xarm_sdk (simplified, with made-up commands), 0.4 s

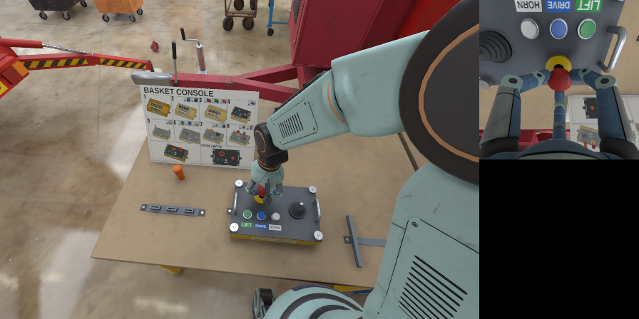R 340 170 119, 0 1 -100, 50 87 1, 32, tips 0 -23 146, 22 13 146, -20 13 146. Base. Camera 42 217 701, 57 5 -82, 10 -100 0
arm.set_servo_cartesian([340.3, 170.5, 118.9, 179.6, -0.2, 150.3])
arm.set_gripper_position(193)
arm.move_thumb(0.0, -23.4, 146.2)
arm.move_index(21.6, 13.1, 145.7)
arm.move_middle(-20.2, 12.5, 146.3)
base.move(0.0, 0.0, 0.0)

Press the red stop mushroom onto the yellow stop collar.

arm.set_servo_cartesian([339.8, 170.0, 114.3, 179.8, 0.6, 150.2])
arm.set_gripper_position(104)
arm.move_thumb(0.0, -6.4, 138.2)
arm.move_index(2.6, 1.1, 135.7)
arm.move_middle(-0.2, -1.5, 135.3)
base.move(-0.2, -0.1, 0.0)
